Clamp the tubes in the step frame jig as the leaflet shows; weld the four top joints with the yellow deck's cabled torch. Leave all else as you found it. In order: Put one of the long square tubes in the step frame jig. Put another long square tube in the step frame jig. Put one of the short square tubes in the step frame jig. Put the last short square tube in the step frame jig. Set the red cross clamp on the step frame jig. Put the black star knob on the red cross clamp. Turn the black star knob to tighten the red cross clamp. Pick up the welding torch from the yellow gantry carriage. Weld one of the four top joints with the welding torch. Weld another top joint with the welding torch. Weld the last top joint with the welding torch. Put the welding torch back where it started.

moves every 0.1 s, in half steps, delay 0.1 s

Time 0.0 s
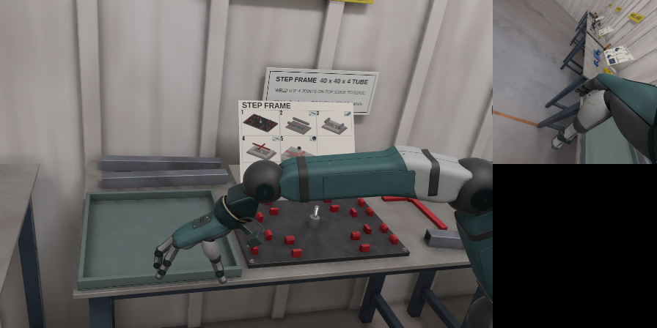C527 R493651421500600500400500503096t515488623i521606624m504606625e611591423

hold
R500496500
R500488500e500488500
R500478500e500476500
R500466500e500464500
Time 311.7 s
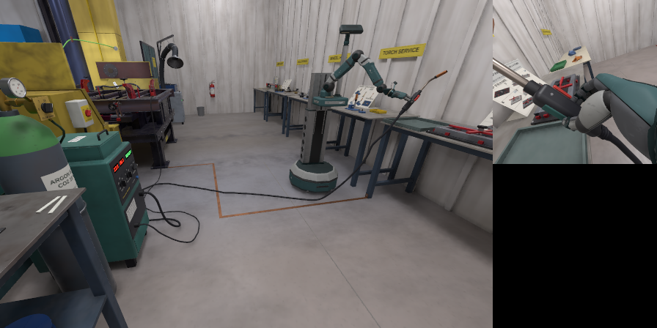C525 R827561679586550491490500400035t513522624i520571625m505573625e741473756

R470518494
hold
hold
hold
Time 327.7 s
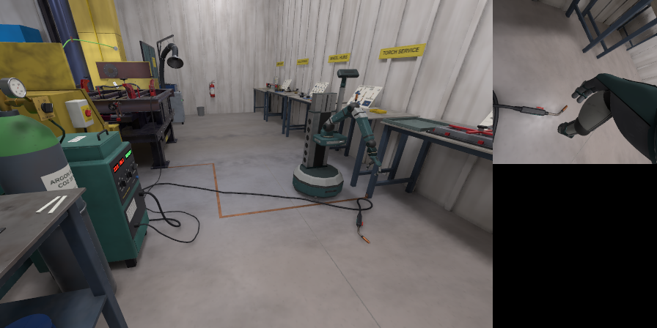C525 R763700638479597512554522419060t515509625i521585625m504584625e733579711

R500516500e500516500
Re500508500
hold
R500502500
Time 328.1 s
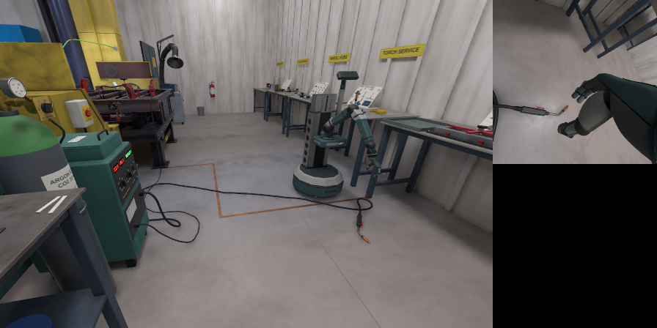C525 R763701638479597512554522419060t515509625i521585625m504584625e733581711

hold
hold
hold
R500502500
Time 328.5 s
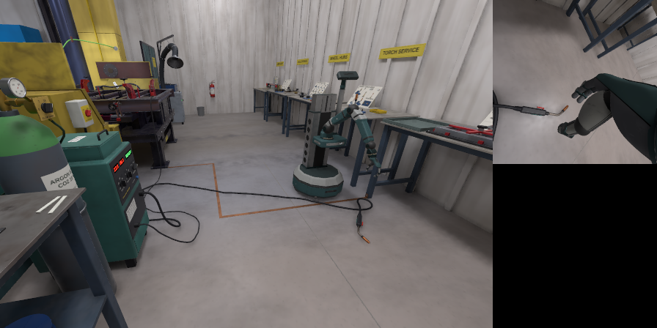C525 R763701638479597512554522419060t515509625i521585625m504584625e733581711

R500510500e500508500
R500520500e500518500
R500528500e500528500
R500536500e500536500
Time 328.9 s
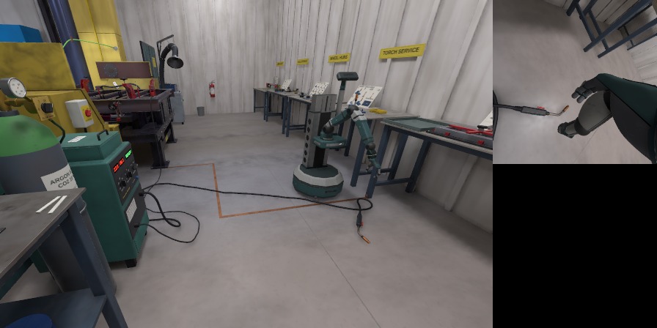C525 R763706638479597512554522419060t515509625i521585625m504584625e733584711

R500546500e501544497
R500554500e501548494
R500548500e501544497
R500544500e500544500
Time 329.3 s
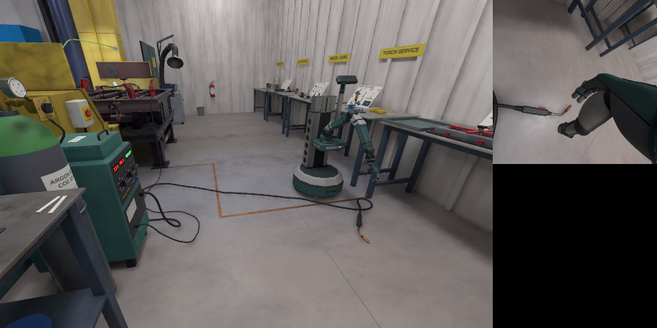C525 R763715638479597512554522419060t515509625i521585625m504584625e733594710

R500542500e498544501
R500546500e500546500
R500542500e500544500
R500544500e500544500
